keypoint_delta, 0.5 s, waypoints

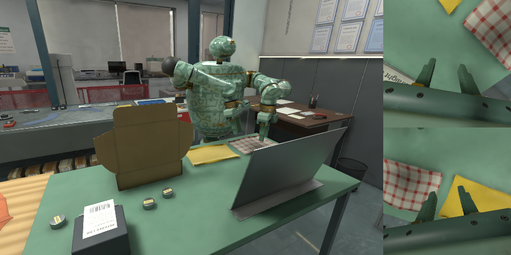R 233 343 899, 27 95 -15, -59 5 -81, 42. L 331 338 814, 1 100 2, 59 -2 81, 45. Base. Camera 475, 0 34 94, 100 -1 0

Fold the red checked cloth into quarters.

R501500501500500498499500499 L500500500501500501501499501 B457611390
